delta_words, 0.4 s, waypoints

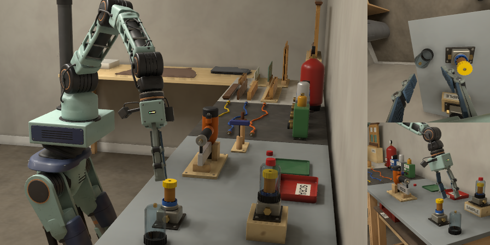R -54 465 1394, 13 95 -29, 3 29 96, 70. Camera 636, 0 23 97, 100 -1 0

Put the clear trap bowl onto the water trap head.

R left 6 down 5 near 20 tipnear 10 ccw 44 tipleft 14
